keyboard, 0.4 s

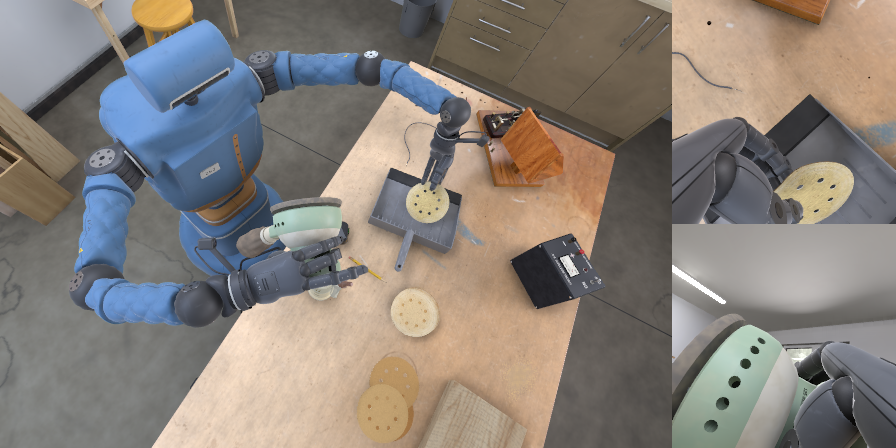R 22 555 194, 74 44 52, 59 -79 -17, 69, tips 14 -18 120, 26 75 128, 6 60 124, -21 133 108. L 347 835 497, -26 66 -71, -39 -74 -55, 15, tips 17 -30 124, 25 -62 125, 6 -61 124, -14 -60 121. Camera 919, 7 91 40, 100 -7 0

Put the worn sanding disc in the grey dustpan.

R> x15 L> d4 r27 w9 z3 ring 0 -2 0
